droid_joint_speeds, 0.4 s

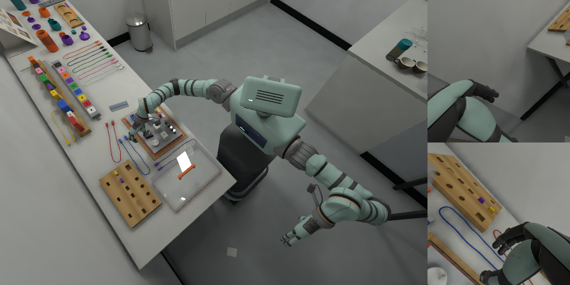R joints 27 63 8 116 87 -107 63, 511 -389 105, 0 1 -100, 100 -7 0, 37, tips 13 15 104, 20 65 105, 5 64 105. L joints -13 93 73 128 139 -117 79, 351 370 306, 0 0 -100, -100 0 0, 81, tips 13 10 103, 18 -89 104, 3 -90 105. Torso joints 165. Base. Camera 596 174 1019, -34 -28 -90, -72 69 6

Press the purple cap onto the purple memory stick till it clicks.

[0.94, -0.50, -0.70, -0.90, -0.50, 0.11, -0.21, 0.54, 0.000, 0.000, 0.000, 0.000, 0.000, 0.000, 0.000, 0.000, 0.000, 0.00, 0.00, 0.01, 0.00, 0.01, -0.01, 0.00, 0.00, 0.000, 0.000, 0.000, 0.000, 0.000, 0.000, 0.000, 0.000, 0.000, 0.000, 0.000, 0.000, 0.000]
